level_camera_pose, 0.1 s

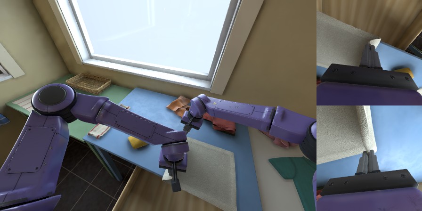R 152 538 398, -16 98 7, -90 -17 39, 6. L 58 522 183, 5 100 -3, -98 6 20, 3. Base. Head 9 41. Camera 1453, 0 66 75, 100 0 0
R538635350484598507410483539006 L514630296505600497402506520003 B500500500 E500500

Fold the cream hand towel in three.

R540635349481598508410480539007 L517631295503600498402504520000
